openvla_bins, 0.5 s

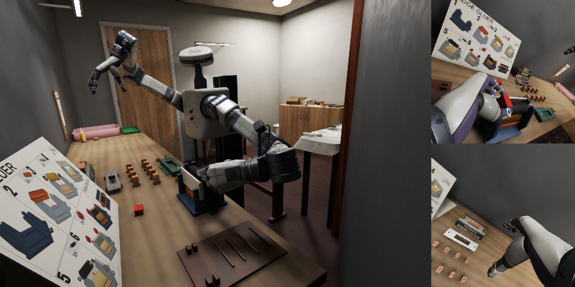R -450 -226 886, 6 96 26, -86 18 -47, 96, tips 15 -12 123, 21 106 124, 4 106 125, -13 107 122, -28 104 102. L -24 81 613, -45 14 88, 87 -18 47, 18, tips 16 -23 124, 15 -67 125, 6 -45 63, -10 -43 56, -22 -42 51. Base. Camera 370, -6 -96 -26

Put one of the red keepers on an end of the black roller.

128 128 128 128 128 128 255 128 128 128 128 128 128 128 128 128 128 128 128 128 128 128 128 132 128 143 125 135 8 127 133 129 127 123 129 128 128 128 128 128 128 128 128 128 128 128 128
